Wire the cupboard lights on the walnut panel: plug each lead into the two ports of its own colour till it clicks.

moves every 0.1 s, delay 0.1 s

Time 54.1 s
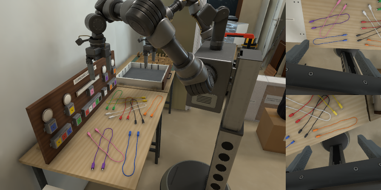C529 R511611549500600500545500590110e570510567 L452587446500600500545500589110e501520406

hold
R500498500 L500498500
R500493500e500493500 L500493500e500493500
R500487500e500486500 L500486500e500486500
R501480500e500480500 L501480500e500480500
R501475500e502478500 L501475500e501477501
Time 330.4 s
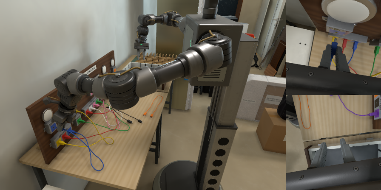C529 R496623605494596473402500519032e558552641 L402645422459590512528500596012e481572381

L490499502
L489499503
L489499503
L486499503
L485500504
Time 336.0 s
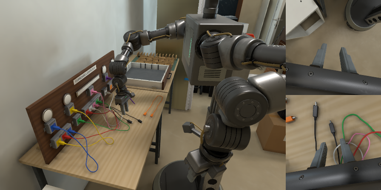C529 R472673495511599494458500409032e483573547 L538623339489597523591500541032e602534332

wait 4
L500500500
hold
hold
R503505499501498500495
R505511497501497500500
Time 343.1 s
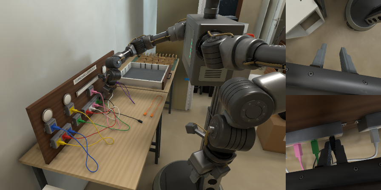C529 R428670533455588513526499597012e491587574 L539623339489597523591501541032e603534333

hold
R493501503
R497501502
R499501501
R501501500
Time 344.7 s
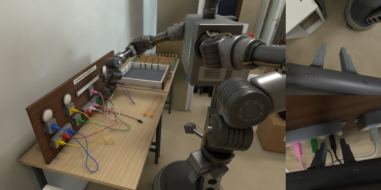C529 R429669533453587513527500596032e492588575 L538623339489597523591500541032e603534333

R520473495499490496500
R526471494500484496500
R528474493500477497500e504483527
R530479493500471497500e507484530
R530483493500468498500e510487531
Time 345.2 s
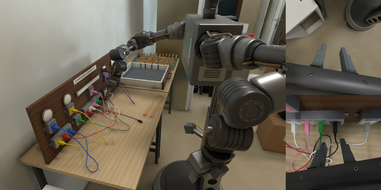C529 R441657530457590500500500600032e493582584 L538623339489597523591500541032e603534333

R529485493500467499500
R528486492500467500500
R528488491500466500500
R527493489500466500500
R526498487500466499500
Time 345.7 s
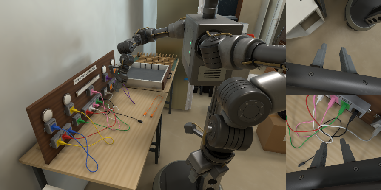C529 R455650525464591477444499583032e499577598 L538623339489597523591500541032e602534332

R524502486499467499500
R524503485499466500500e502498504
R524504485500466500500
R524504485500466500500
R524505485500466499500
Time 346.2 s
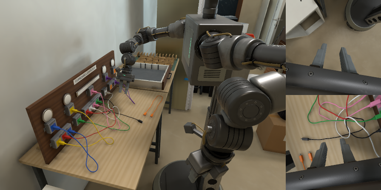C529 R468650518484591461407500537032e501576601 L538623339489597523591500541032e602534333

R524505485500466500500
R524505485500466500500
R523507486500468500500
R521511486500470500500
R518517486500472500500e487502473
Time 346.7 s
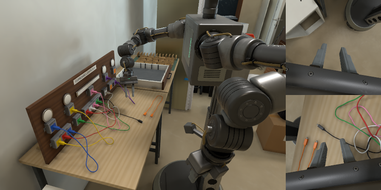C529 R480654510509591458402500479032e497576595 L538623339489597523591500541032e603534333

R515521486500475499500
R512524486500478500500
R511526487500480500500
R511526488500481500500
R510525488500482500500
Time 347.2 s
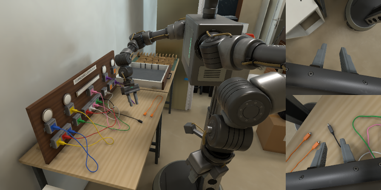C529 R486665502525590466420500441032e491580581 L538623339489597523591500541032e603534333

R509522490500485500500
R507517492500488500500
R504510495500493500500
R502504498500497500500
hold
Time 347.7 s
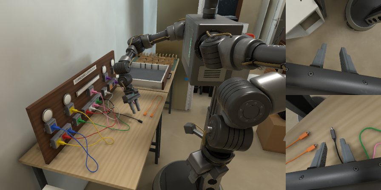C529 R490674498532590472434500425032e489584569 L538623339489597523591500541032e603534333

R500500501
hold
R500501500
R502505498
R504511496500500501500
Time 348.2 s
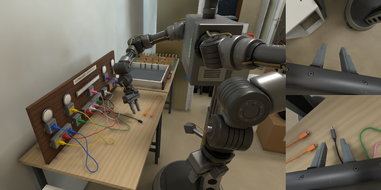C529 R490675498532590472434500425032e489584569 L538623339489597523591500541032e603534333

R506518494
R508523493
R508524493
R507521494
R506517496
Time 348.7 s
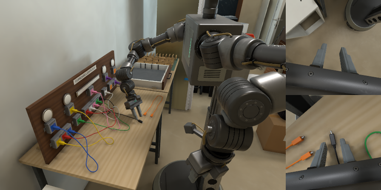C529 R493685495532591472434500425032e491591565 L538623339489597523591500541032e603534333

R505513497500499501500
R502507498
hold
R500501500
R501500501500500500468
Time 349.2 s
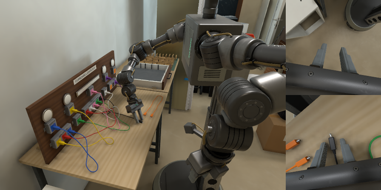C529 R495689493531591472435499424032e492595562 L538623339489597523591500541032e603534333

hold
hold
R500500500
hold
hold
hold
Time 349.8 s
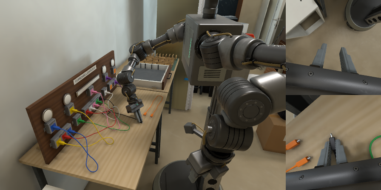C529 R495689494531591472435499424012e492595562 L538623339489597523591500541032e603534333

hold
R499492501
R497482502
R495468505500501500500e492478511
R495459509500502499500
R498456519500506499500
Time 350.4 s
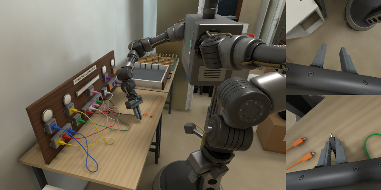C529 R493680495531591472434499425012e490590565 L538623339489597523591500541032e602534333

R502460530500511499500
R507468541500517500500
R511476548500520500500
R513481552500522499500
R513482551499522499500e535488564
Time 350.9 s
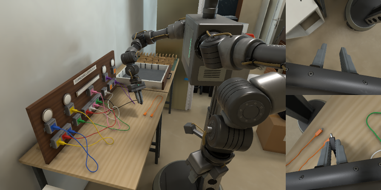C529 R496663513523591465417499444012e495581590 L538623339489597523591500541032e602534332

R513482551500523500500e540485562
R512483551500523500500e545485557
R507485550500524499500
R502488549500525499500
R494492546500527500500
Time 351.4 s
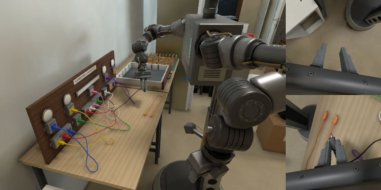C529 R502654539507591458401500483012e518574620 L538623339489597523591500541032e602534332

R488495543500528500500
R484497541500529500500
R482497541500529500500
R482497542500529500500
R482498542500530500500
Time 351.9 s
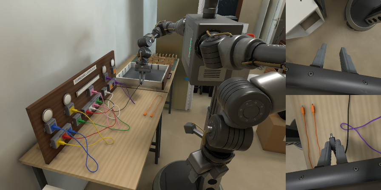C529 R496652562486591460406500534012e540569634 L538623339489597523591500541032e602534332

R480499538500530501500
R476501535500530501500
R470505526500530500500e499499500
R465509517500530500500e485504494
R460512511501530501500
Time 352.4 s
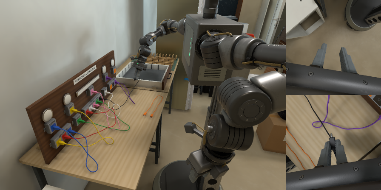C529 R484653579467590472436500577012e549566638 L538623339489597523591501541032e602534332

R459514507500530501500
R461515506500530501500
R465515506500531501500
R468515506501532500500
R470516506501532500500e467513478
